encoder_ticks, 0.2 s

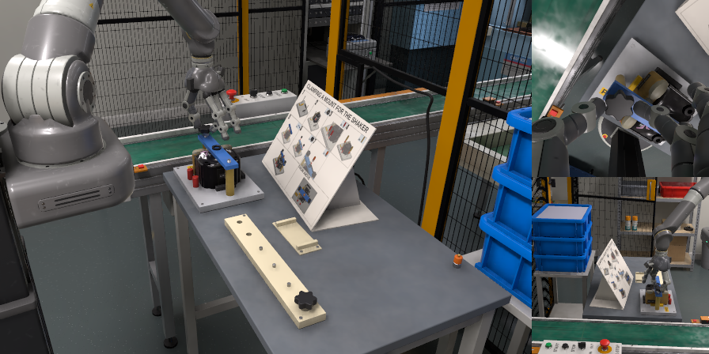R joints -58 46 -21 91 6 54 76, 497 416 961, 0 0 -100, 48 -88 0, 36, tips 0 -32 176, 30 94 176, 0 28 178, -30 95 176. Torso joints 855. Camera -8 -848 1489, 44 77 -46, 87 -49 1
1386,2573,1813,3084,2119,2666,2914,36,0,-32,176,30,94,176,0,28,178,-30,95,176,855

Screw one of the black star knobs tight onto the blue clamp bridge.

1386,2572,1813,3084,2119,2667,2913,42,0,-35,175,30,94,177,0,31,177,-30,95,176,855
